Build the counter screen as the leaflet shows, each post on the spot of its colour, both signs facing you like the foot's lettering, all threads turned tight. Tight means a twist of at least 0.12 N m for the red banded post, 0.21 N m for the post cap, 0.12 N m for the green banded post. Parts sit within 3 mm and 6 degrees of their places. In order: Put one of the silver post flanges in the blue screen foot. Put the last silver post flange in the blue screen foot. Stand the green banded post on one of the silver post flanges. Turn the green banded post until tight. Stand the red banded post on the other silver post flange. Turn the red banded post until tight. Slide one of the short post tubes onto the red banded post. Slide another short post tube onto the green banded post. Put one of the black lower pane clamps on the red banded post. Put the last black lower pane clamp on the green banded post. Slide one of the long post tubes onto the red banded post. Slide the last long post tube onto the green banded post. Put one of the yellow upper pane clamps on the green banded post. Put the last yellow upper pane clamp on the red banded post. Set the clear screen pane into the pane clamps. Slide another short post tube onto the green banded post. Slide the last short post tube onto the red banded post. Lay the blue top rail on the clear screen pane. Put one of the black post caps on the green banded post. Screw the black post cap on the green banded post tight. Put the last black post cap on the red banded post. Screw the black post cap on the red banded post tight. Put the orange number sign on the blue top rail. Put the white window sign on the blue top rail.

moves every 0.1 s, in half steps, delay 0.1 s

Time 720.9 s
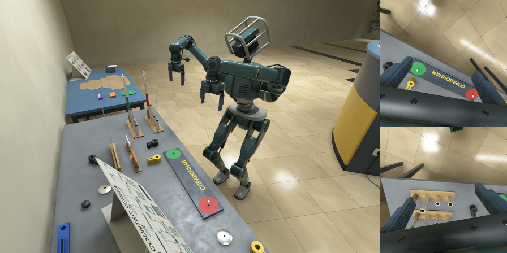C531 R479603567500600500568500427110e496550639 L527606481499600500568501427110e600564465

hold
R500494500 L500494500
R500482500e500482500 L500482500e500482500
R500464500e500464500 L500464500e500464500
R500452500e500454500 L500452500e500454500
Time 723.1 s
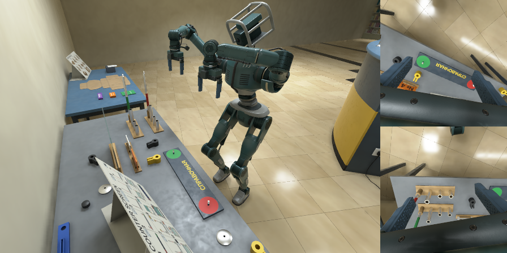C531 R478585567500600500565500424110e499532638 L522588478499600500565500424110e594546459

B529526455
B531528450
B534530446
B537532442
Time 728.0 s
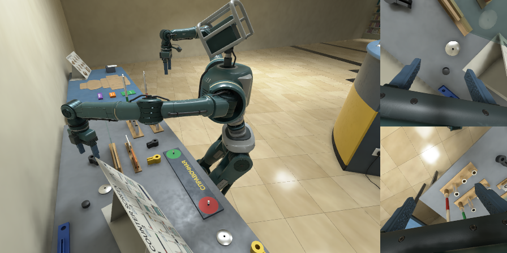C531 R465585571500600500490500400110e531532605 L393634412500600500589500455082e466572398

L531602481500482500500
L529594487500484500500
L519558494
L507520497
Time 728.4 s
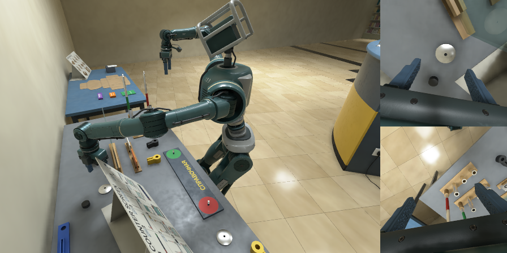C531 R465585571500600500490500400110e531532605 L399655408500600500595500468082e469581391

hold
hold
L498530495
L496562491502498499500
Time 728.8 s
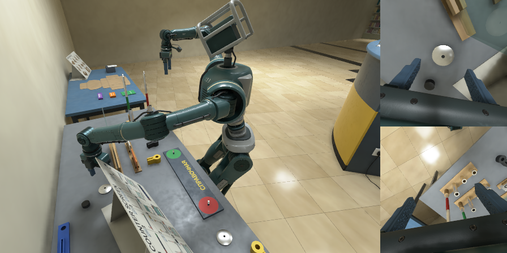C531 R465586571500600500490500400110e531532605 L400658408500600500595500468082e470582390

L498576495
L498568496
L500554500
L500538500
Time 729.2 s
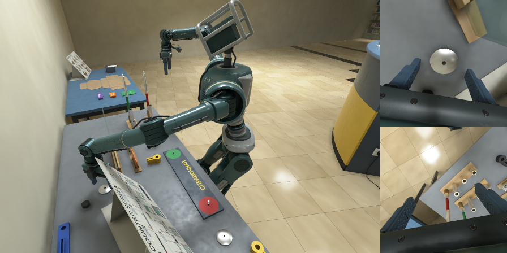C531 R465586571500600500490500400110e531532605 L399672406501600501595500469082e468590394

L500520500
L500506500
hold
L500500500500500500460
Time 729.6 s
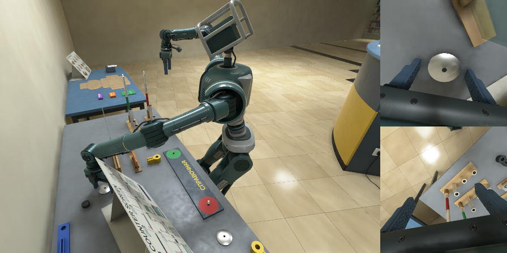C531 R465585571500600500490500400110e531532605 L399677406500600500595500469082e468593396

L500500500500500500460
L500500500500500500460
L500500500500500500460
L500500500500500500460
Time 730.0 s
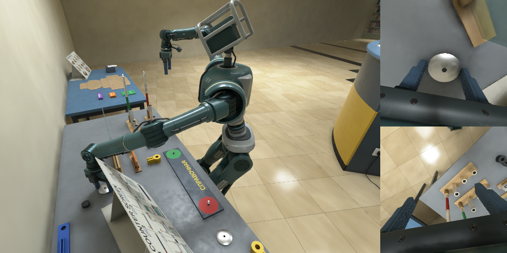C531 R465585571500600500490500400110e531532605 L399677406500600500595500469059e468593396

L500500500500500500490
L500500500500500500490
L500500500500500500490
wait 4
L500476500
L500452500
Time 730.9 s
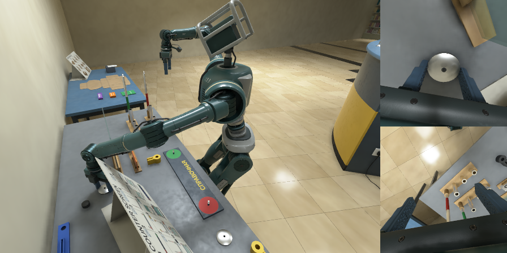C531 R465586571500600500490500400110e531532605 L399677406501600500595500469057e468593396

L499438498e509460481
L499436498e507456486
L496420495
L491402495500502500500
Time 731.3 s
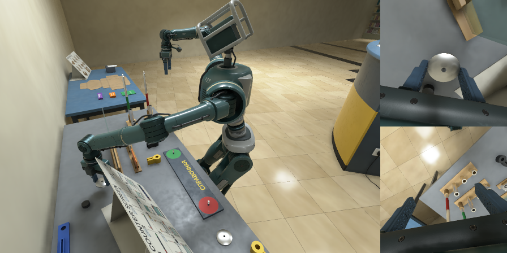C531 R465585571500600500490500400110e531533605 L399663406500600500595500469057e469586392

L489394496500504500500
L489392500500504500500
L491392509500504500500
L493394514500504500500
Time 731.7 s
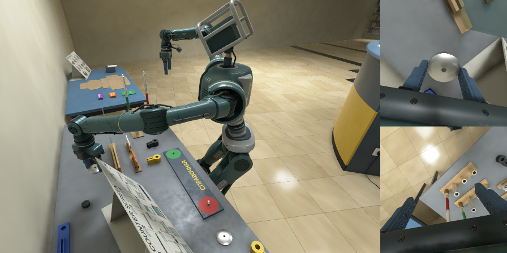C531 R465586571500600500490500400110e531532605 L397641406500600500594500467057e470576390

L497396521500504500500
L498398529500504500500
L501400541499506498500
L508406551499506498500
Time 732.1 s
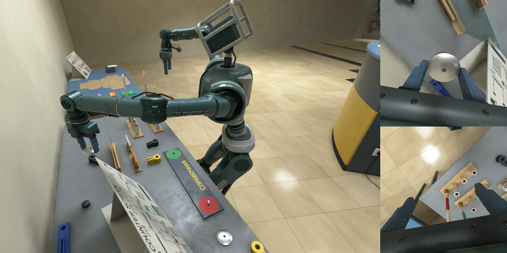C531 R465585571500600500490500400110e531532605 L397619411500600501593501464057e470567393

L513414562500506500500
L520422572500508500500e503456525
L528438582500510500500e504460523
L535454587500510500500e504466518
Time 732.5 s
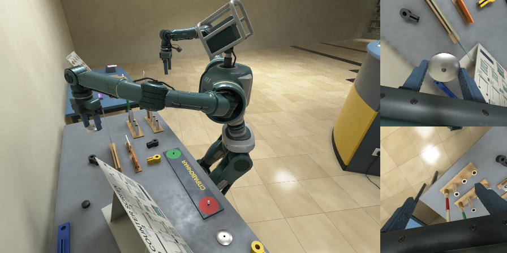C531 R465586571500600500490500400110e531532605 L400601425500600500591500459057e470558398

L546476591500510500500
L554492590502510499500
L560512585502512499500
L564528578502512499500
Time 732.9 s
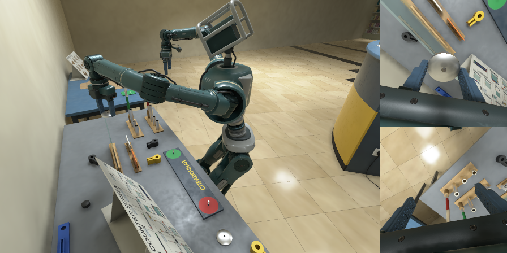C531 R465585571500600500490500400110e531532605 L410596444499600500588501452057e471552400

L569544570501512497500
L571554560501510497500
L572564548500510500500
L573570539500512500500
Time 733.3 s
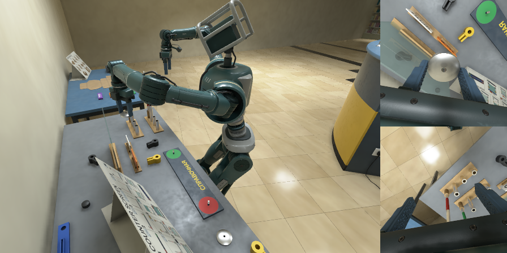C531 R465586571500600500490500400110e531532605 L425606458500600500583500445057e471553399

L571574531502512499500e500516489
L571576525502510499500e499516492
L572578518500510500500e497520493
L571580512499512498500e495524494
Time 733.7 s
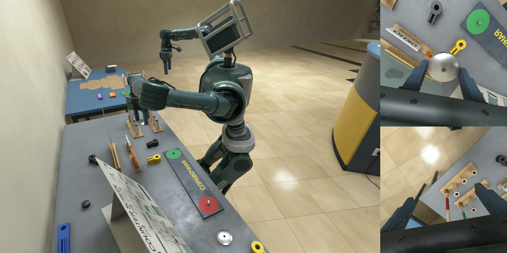C531 R465586571500600500490500400110e531532605 L440622465499600500578501438057e471557397

L569580506501512497500
L569582502502510499500
L568582495500510500500
L568582491500512500500
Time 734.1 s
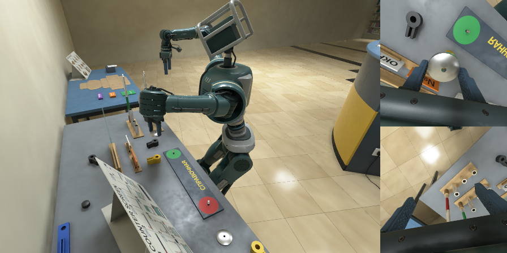C531 R465586571500600500490500400110e531532605 L455640466500600500573500432057e470563395

L567584487500512500500
L561578485500510500500e494536501
L540548491e496518500
hold
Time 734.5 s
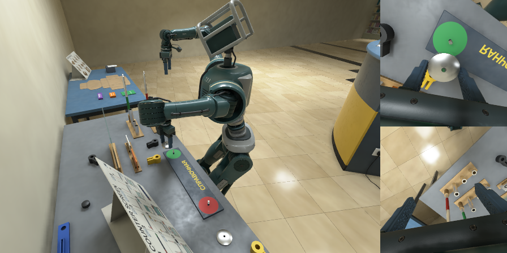C531 R465585571500600500490500400110e531532605 L469657463500600500568500426057e468571394

hold
hold
hold
L516520515
L532540527
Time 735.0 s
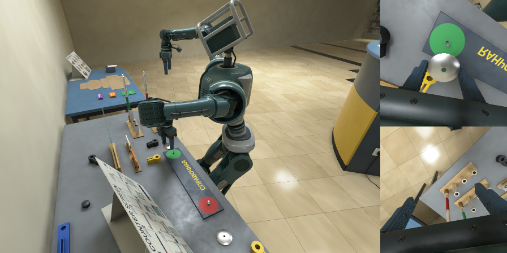C531 R465586571500600500490500400110e531532605 L469658463500600500568500426057e468572395

L531544525
L518534516
L508518507
L503506503
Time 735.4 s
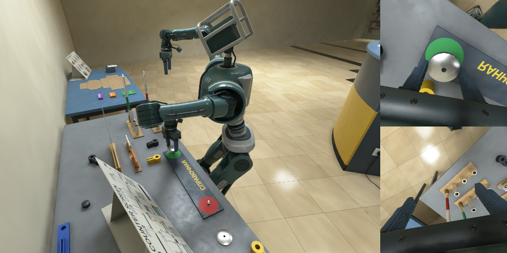C531 R465586571500600500490500400110e531532605 L474666468500600500568500426057e464577401

hold
hold
L502506499
L502512499
L502516499
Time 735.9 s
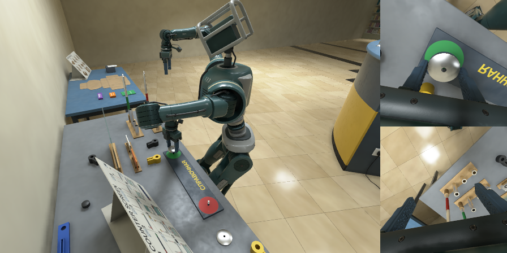C531 R465585571500600500490500400110e531532605 L475667468500600500568500426057e464578402

L500514500
L500508500
hold
hold
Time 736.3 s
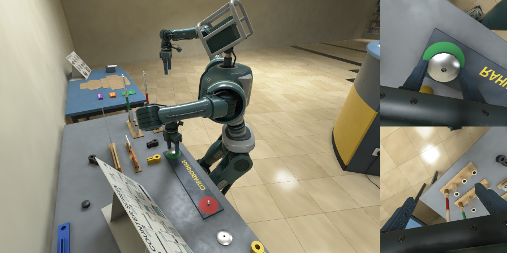C531 R465586571500600500490500400110e531532605 L475670468500600500568500426057e463580402

L500510500
L500520500
L500522500
L500516500
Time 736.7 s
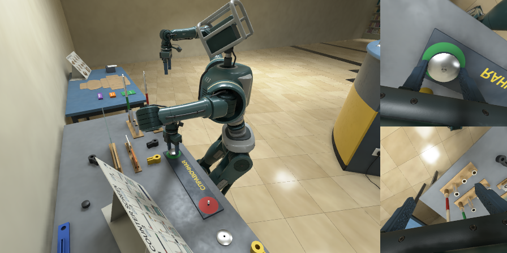C531 R465585571500600500490500400110e531532605 L475672468500600500568500426057e463582403

L500508500
hold
hold
L500502500500502500525
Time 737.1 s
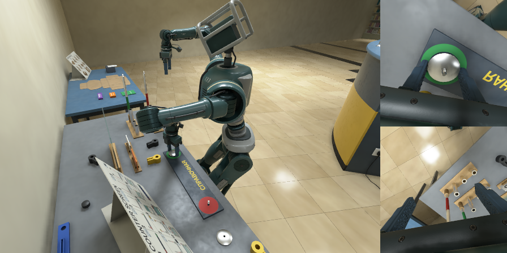C531 R465585571500600500490500400110e531532605 L475674468500600500568500426057e463583403

hold
L500500500500500500500
hold
hold
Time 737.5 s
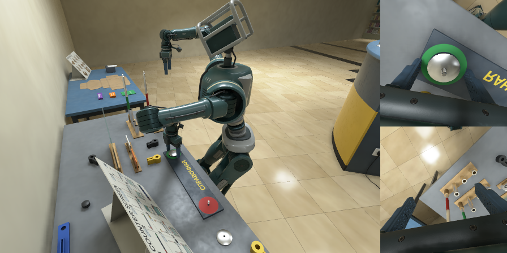C531 R465586571500600500490500400110e531532605 L475674468500600500567500426082e463583403

hold
L500486500
L500462500
L500442500e505458491
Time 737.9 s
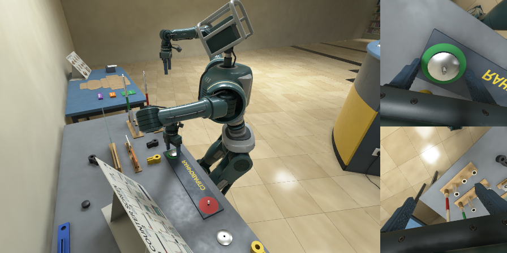C531 R465586571500600500490500400110e531532605 L475672468500600500567500426082e463583403

L500436500e507454490
L490434498503492497500
L474430492507478492500
L462426489510468489500
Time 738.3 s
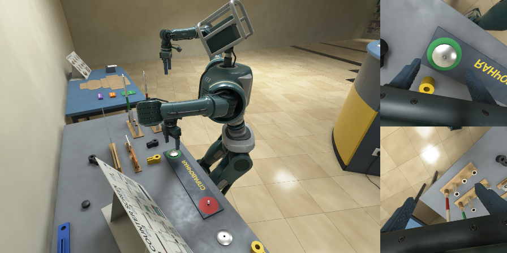C531 R465585571500600500490500400110e531532605 L474658468501600502570500429082e465574400

L458426490513466490500
L458426490513466490500
L457426489514466492500
L456426489514466492500e534480463
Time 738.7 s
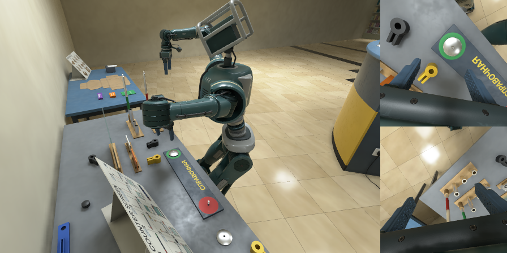C531 R465586571500600500490500400110e531532605 L465642465507599512586500449082e473568388

L456426489515466493500e533478467
L456426491515466495500
L456426491515466495500
L456426489515466495500
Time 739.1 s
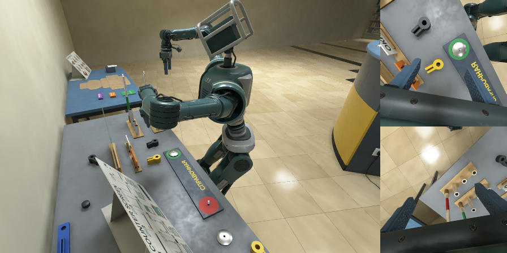C531 R465586571500600500490500400110e531532605 L456626463507596526596500472082e480565381

L453426488516466497500
L454426490515466500500
L454424490515466500500
L453424488515466500500e517484490
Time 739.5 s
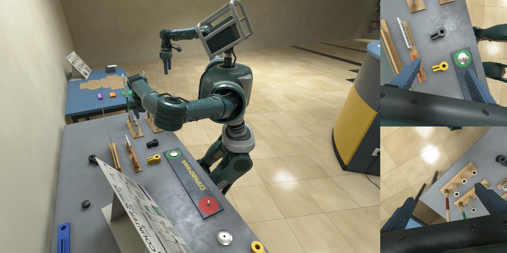C531 R465585571500600500490500400110e531532605 L446609461501593538600500497082e485563376

L451426489516464501500e516482493
L463442491514472502500e515486493
L482472495e505496498
hold
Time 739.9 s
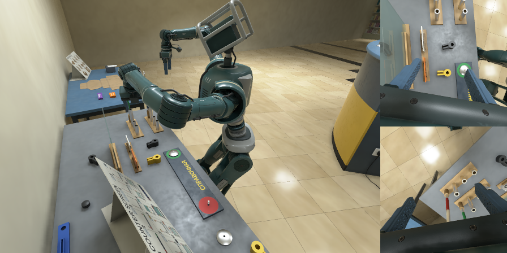C531 R465586571500600500490500400110e531532605 L437596458491588547598500519082e488560375

hold
hold
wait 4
L501500502
L502498505504498498500
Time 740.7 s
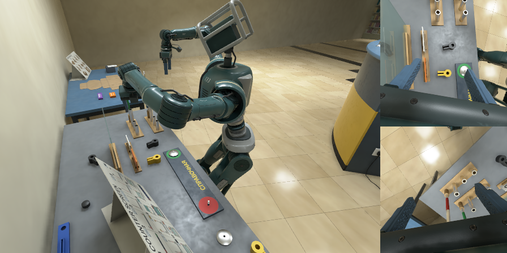C531 R465586571500600500490500400110e531532605 L437596458491588547598500519082e488560375

L507494515510498498500
L510490522515498495500e505496498
L512484532521496493500e505496498
L514474540529494491500e508498494
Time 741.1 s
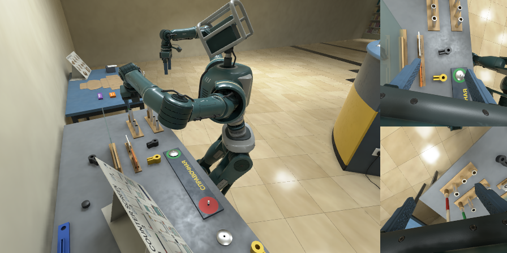C531 R465586571500600500490500400110e531532605 L439594462493584554598496520082e489560374

L516466545536490488500e511502491
L515458548542488485500e511502491
L512448551546484481500e511502491
L507438549550480480500e513502490
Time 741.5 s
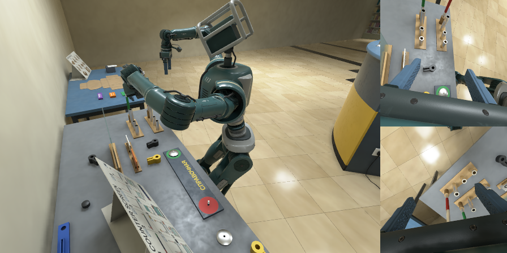C531 R465585571500600500490500400110e531532605 L442586472495567574595480524082e491560373

L502430543555476475500e517502488
L491422533557470472500e518504487
L477420522558464467500e517506488
L463422506558460463500e518504487
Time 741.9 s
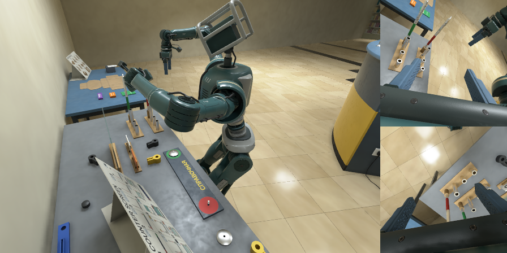C531 R465586571500600500490500400110e531532605 L442571480488534593583452528082e494560371

L451430489559454460500e520506486
L438444471556448455500e520508486
L428464453553444447500e520508486
L423488436550442445500
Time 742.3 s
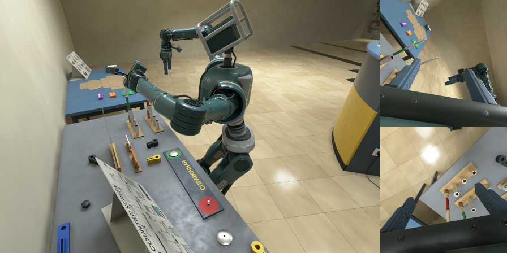C531 R465585571500600500490500400110e531532605 L430557477461502592552418524082e498561368

L425516422545438440500e520510486
L434546413538438434500e519508489
L450574409530438431500e519508489
L469598407525440429500
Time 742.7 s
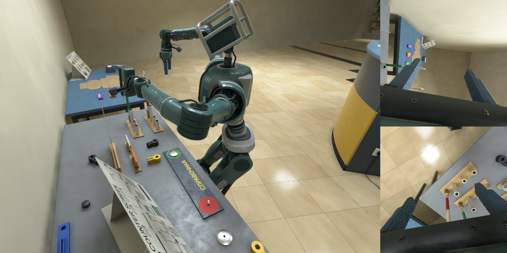C531 R465586571500600500490500400110e531532605 L415563460425504566501400507082e502563365

L493616407519442426500
L520630414512446424500
L546634422506452425500
L570630431503456424500
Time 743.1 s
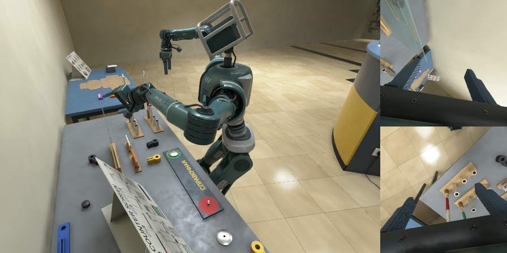C531 R465585571500600500490500400110e531532605 L416588441416542534450415484082e507565362

L590620442499462426500
L603606451495468430500e513506494
L610590461492474433500e511500495
L612572467492480438500e510500498
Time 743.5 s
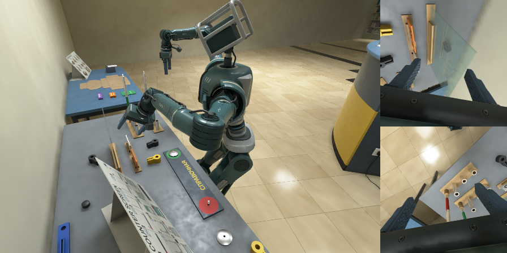C531 R465585571500600500490500400110e531532605 L435613429443581514420449467082e510568360

L610556472491484442500
L602540478492488449500
L590528481493492455500
L577518485492496462500
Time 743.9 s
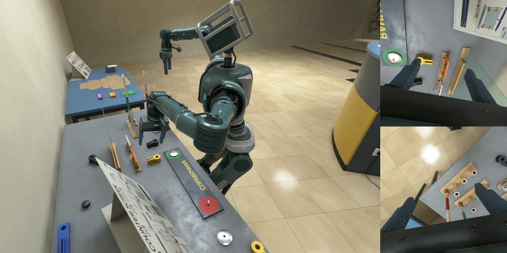C531 R465585571500600500490500400110e531532605 L458624423478597505410482460082e513570359

L561512490493498470500
L545506493495498478500
L528504494498498486500
L514502496
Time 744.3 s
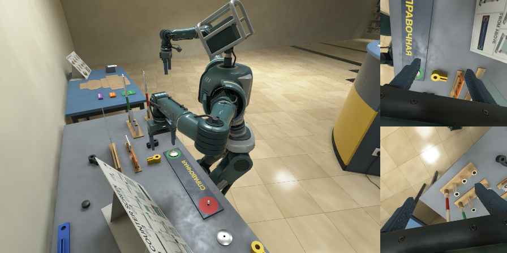C531 R465586571500600500490500400110e531532605 L470626421498600500409498458082e514571359

L504500498499500498500
hold
hold
hold
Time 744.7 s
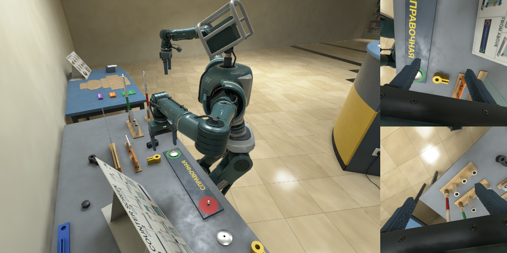C531 R465585571500600500490500400110e531532605 L471626421500600500409500458082e514571359

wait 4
B500498503
B501492511
B503484522
B506476532
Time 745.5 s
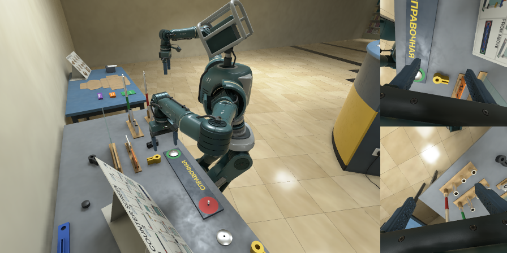C531 R464585571500600500492500400110e530532606 L473627421500600500410500456082e516571359

B507471539
B507469542
B506471540
L500500500 B506476534
